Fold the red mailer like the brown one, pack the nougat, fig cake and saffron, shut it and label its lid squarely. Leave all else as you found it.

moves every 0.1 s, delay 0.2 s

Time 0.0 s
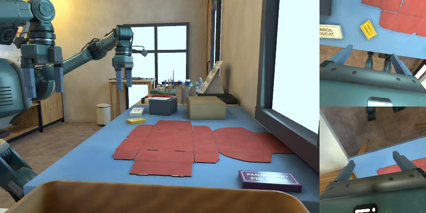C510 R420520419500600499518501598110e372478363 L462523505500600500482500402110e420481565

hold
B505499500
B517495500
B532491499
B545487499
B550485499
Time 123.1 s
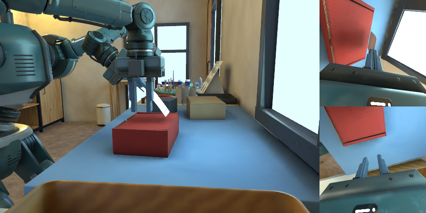C510 R487528400501600500598499481027e424467358 L489518441575565486563424487000e460460519

hold
hold
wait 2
L499507498
L497515496499501500500
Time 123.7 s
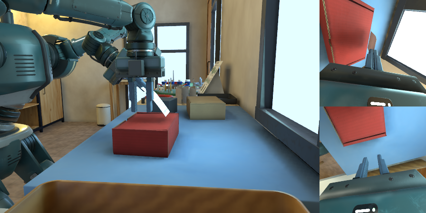C510 R487528400501600500598499481027e424467358 L489518441575564485563424487000e460460519

L493517497
L490514501
L488514503
L489515503
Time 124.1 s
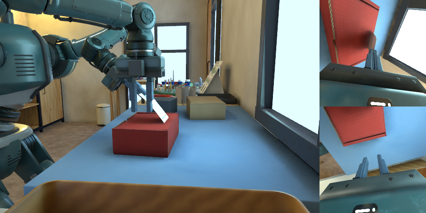C510 R487528400501600500598499481027e424467358 L487523440575564484563423487000e461462517

L490518502
L491519501
L494519501
L497518501
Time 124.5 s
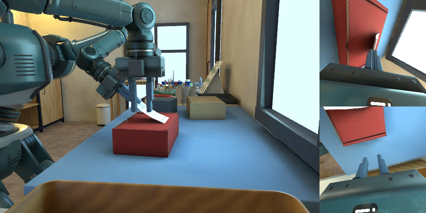C510 R487528400501600500598499481027e424467358 L483530441575564484563423487000e462465515

L498512501
L499507500
hold
hold
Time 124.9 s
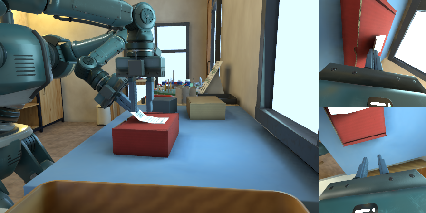C510 R487528400501600500598499481027e424467358 L481537441575564484563423487000e464470513

hold
R503503516
R506507534e516499522
R509510550500500501500e523500534
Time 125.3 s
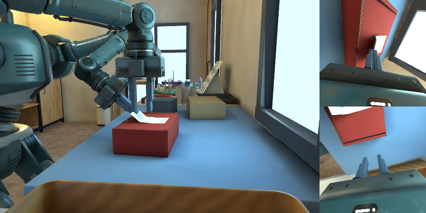C510 R487528400501600500598499481027e424467358 L481537441575564484563423487000e464470513

R511511556e525503541
R511513558
R510516557
R508519544
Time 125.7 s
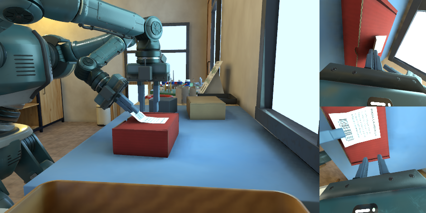C510 R491532422500600499598500481027e433467371 L481537441575564484563423487000e464470513

R506522530
R504522515
R501518504 L500500500500500500513
R500510500
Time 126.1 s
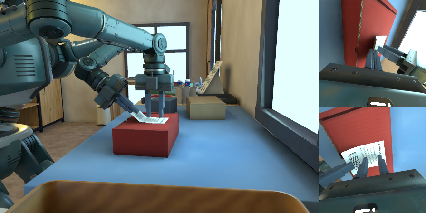C510 R494542439500600499598500481027e441474388 L481537441575564484563423487000e464470513

R500509499
hold
L500501500
L496500501
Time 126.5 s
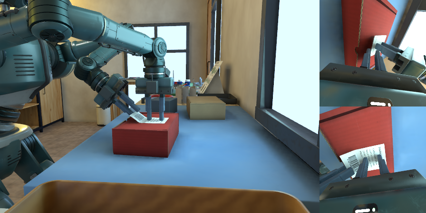C510 R494543439501600500598499481028e441474388 L481537441575564484563423487013e464470513

L491497502e498494497
L484492504
R500507499 L479488508501500501527
R500501499 L478481524502500507500
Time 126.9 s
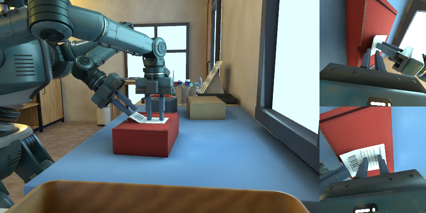C510 R494543439501600500598499481028e441474388 L478536442575564484563423487013e463469512

R498494500 L480474542503500512500
R491490501 L488475555503500515500
R482491503 L496479560503500516500
R479498504 L501485553503500514500
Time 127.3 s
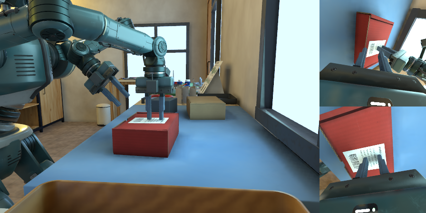C510 R494541440500600500598500481027e441474388 L468527454567573486571432485038e461463523

R480505504 L502490541502500511500e476502553
R487511502 L501495523502499506500
R495513500 L501498508501499502500
R500501500
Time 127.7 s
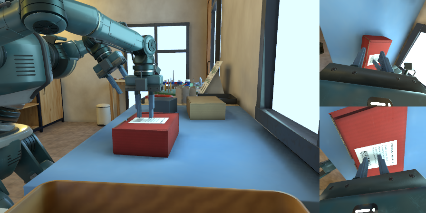C510 R485541441500600500598500481027e440471384 L468521475553584488582446483040e452462552

R501490500
R501490500
hold
hold
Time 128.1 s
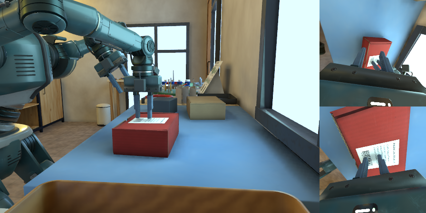C510 R485540441500600500598500481027e439471383 L469521475552585489583447483040e450462554

hold
R496488494501500500540e495490493
R492477486501500500540
R488472476500500500537
R483475469
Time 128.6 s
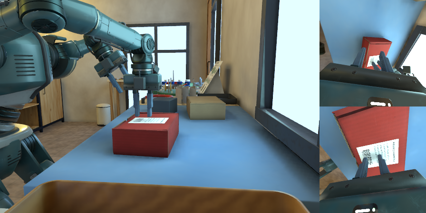C510 R484537439500600500598500481038e437467380 L469521475552585489583447483040e451462554

R479480463
R477485459
R477487458
R477487458e469494465
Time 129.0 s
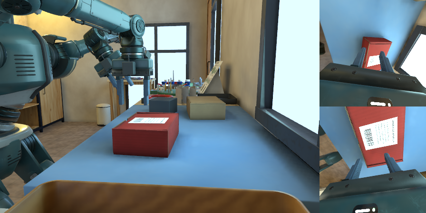C510 R476527425500600500598500481070e428462365 L469521475552585489583447483040e451462554

R480489464
R484492473
R492496486
R498499495
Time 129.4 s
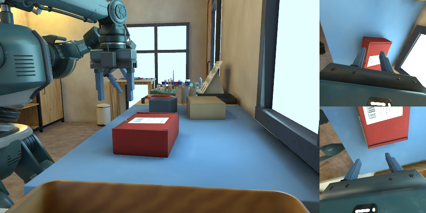C510 R467522409500600500598500481070e416460352 L468521475552585489583447483040e450462554

R500500500
hold
hold
hold
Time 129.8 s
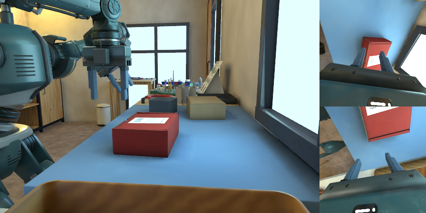C510 R465521407500600500598500481070e415461351 L469521475552585489583447483040e450462554

hold
hold
hold
hold
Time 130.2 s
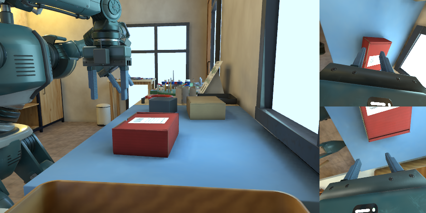C510 R465521407500600500598500481070e415460351 L469521475552585489583447483040e450462554

hold
hold
hold
hold
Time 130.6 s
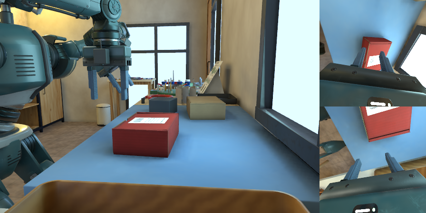C510 R465521407500600500598500481070e415461351 L469521475552585489583447483040e450462554

done
